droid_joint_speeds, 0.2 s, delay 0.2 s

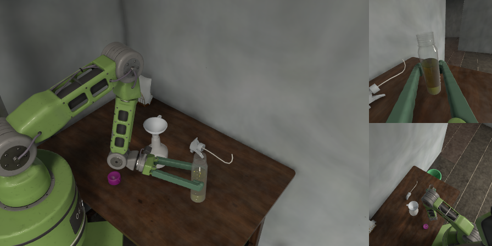R joints -39 72 125 -131 86 11, 632 144 139, 94 -20 -26, -20 -98 4, 61. Torso joints 106. Camera 489 -709 1170, 8 75 -66, 99 -10 0

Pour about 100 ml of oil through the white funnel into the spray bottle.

[-0.46, -0.19, 0.18, 0.51, -0.09, -0.60, 0.64, 0.000]
